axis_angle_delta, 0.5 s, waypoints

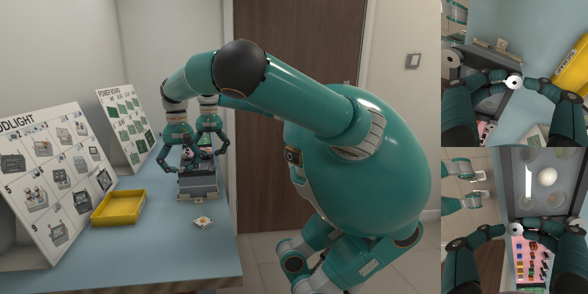R 421 -59 88, 0 0 -100, 100 -1 0, 25, tips 0 -22 129, 12 20 130, -12 20 130. L 511 71 88, 0 0 -100, 94 35 -1, 24, tips 0 22 129, 12 -19 130, -12 -20 130. Base. Camera 437 776 365, -6 -96 -28, -100 7 -3

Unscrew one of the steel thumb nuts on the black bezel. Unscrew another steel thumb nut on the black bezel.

right position: 0.0 0.0 0.0; rotation: 0.00 -0.01 -1.00 66.8; gripper: 2.5; thumb: 0.0 0.1 0.0; index: 0.0 0.0 0.0; middle: 0.0 0.1 0.0
left position: 0.1 0.1 0.0; rotation: -0.01 0.00 -1.00 66.0; gripper: 2.4; thumb: 0.0 -0.1 0.1; index: 0.0 0.0 0.0; middle: 0.0 -0.1 0.0
base: -0.1 0.0 0.0
